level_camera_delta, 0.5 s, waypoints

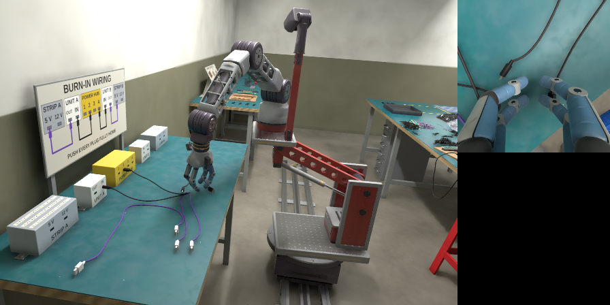R -77 539 1132, -2 99 14, 77 -7 63, 17, tips 18 -16 147, 18 17 146, -18 16 146, -18 -17 147. Base. Camera 570, 2 34 94, 100 -6 0

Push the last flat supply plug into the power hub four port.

R509504502503500496499t500501500i500499500m500500500r500500500 B500500500
